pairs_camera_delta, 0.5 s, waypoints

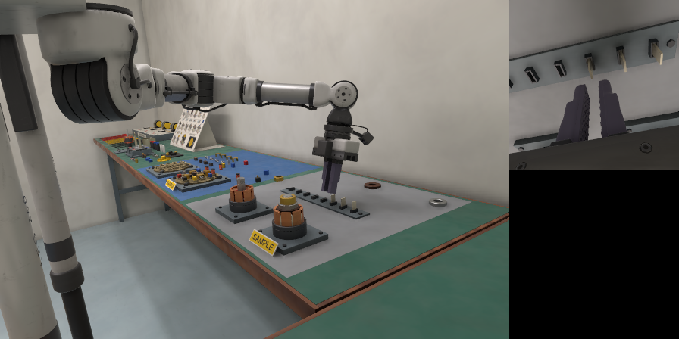R 183 45 848, -13 99 11, 50 16 -85, 12. Base. Camera 305, -8 -97 -23

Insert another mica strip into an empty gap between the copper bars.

position x=+1 y=+16 z=+4 grip=-12 | base forward=+0 left=+0 turn_left=+0.0
